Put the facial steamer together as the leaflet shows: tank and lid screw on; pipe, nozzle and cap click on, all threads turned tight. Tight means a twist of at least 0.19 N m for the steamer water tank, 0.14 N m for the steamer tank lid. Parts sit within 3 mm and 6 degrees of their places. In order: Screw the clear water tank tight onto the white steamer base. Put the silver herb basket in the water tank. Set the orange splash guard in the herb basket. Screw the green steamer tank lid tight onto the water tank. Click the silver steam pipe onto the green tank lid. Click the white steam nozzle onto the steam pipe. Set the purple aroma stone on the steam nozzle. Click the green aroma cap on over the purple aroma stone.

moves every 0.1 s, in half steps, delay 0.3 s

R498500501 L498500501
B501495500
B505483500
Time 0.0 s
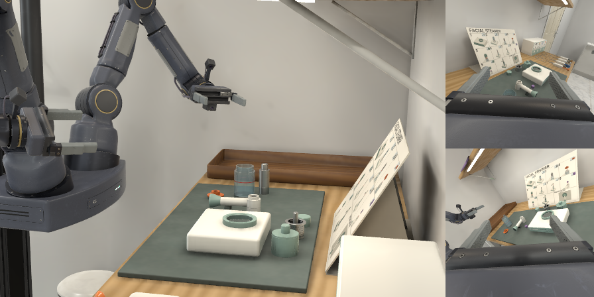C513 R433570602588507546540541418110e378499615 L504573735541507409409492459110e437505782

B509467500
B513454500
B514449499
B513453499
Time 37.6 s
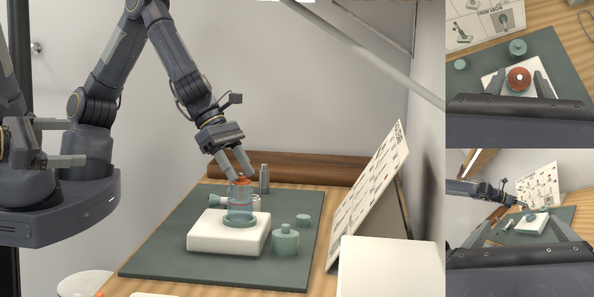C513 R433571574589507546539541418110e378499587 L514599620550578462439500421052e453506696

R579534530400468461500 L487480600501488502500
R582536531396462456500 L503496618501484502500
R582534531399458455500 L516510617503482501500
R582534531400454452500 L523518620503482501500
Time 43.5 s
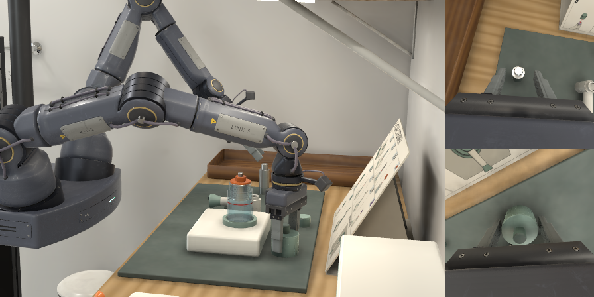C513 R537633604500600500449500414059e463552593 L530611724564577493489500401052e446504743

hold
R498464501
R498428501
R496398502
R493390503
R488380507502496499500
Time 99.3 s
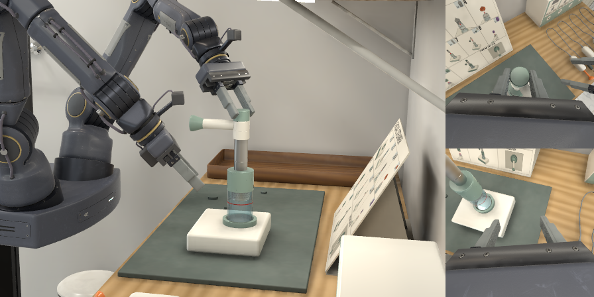C513 R490593583566574512517500401075e396497593 L514564620543572446422501438035e455503719

L498506501
L496498502
L496496502
hold
hold
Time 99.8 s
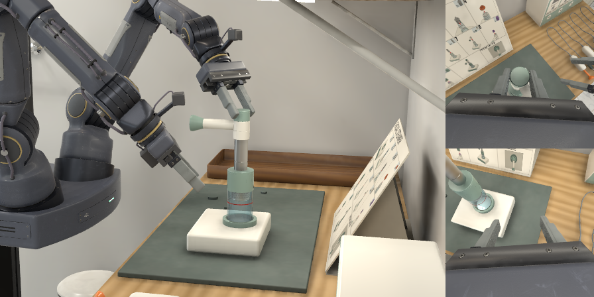C513 R490593583566574512517500402075e395497593 L514564620542574447422500438035e455504719

hold
L496496502501500502521
hold
hold
hold
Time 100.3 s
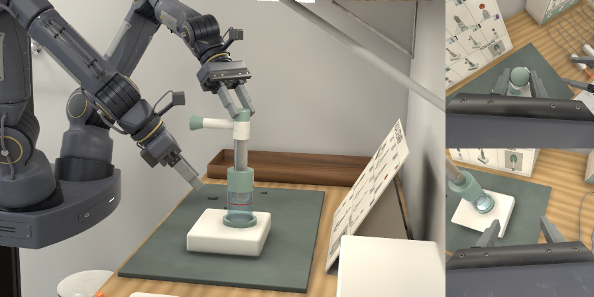C513 R490593583566574512517500401075e395497593 L514564620542575448422500438035e455504719

hold
hold
hold
hold
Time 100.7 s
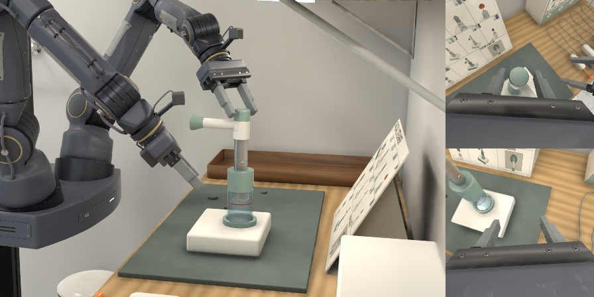C513 R490593583566574512517500401075e395497593 L514563620541575448422500438056e455504719

L499498503
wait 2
L483486522
L468472543
L453462571
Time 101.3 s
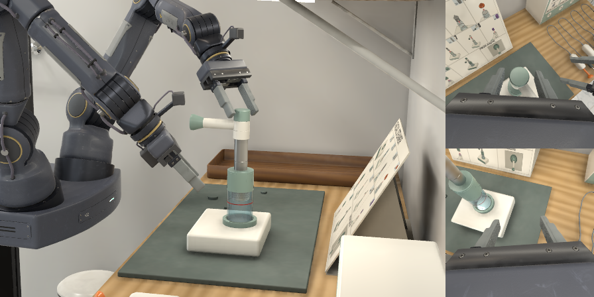C513 R490593583566574512517500401075e395497593 L514564620541575448422500438056e455504719

L450462590
L457470606
L466482607500500500500
L479492591
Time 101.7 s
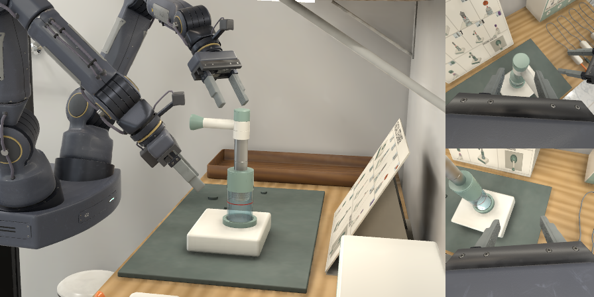C513 R490593583566574512517500402075e395497593 L506557632541575448422500438056e444500731

L488498565
L494500537
hold
hold
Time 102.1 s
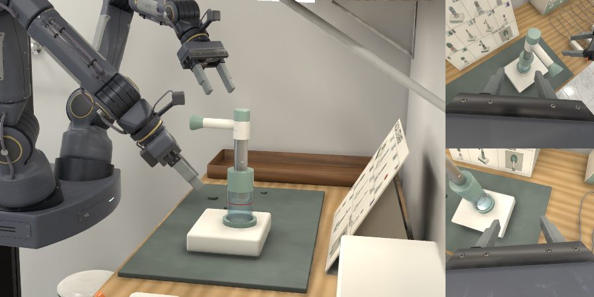C513 R490593583566574512517500401075e395497593 L501555651542575448422500438056e429498742

hold
hold
hold
hold
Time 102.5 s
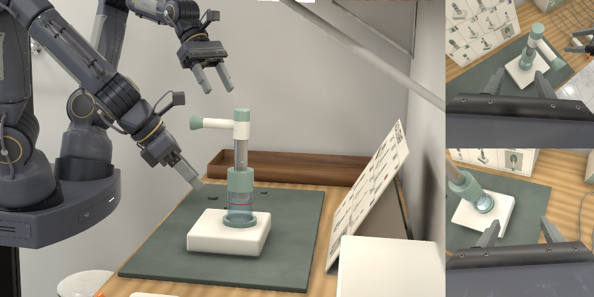C513 R490593583566574512517500401075e395497593 L501555652541575448422500438056e427498743

hold
hold
hold
hold
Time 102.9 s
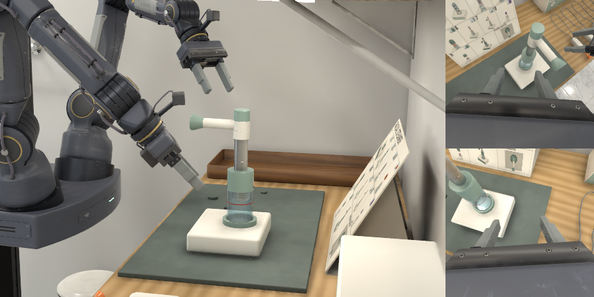C513 R490593583566574512517500401075e395497593 L501555652541575448422500438056e427498743

hold
hold
hold
hold
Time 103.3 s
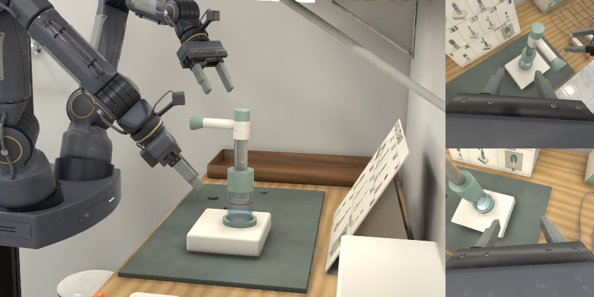C513 R490593583566574512517500401075e395497593 L501555652541575448422500438056e427498743

done
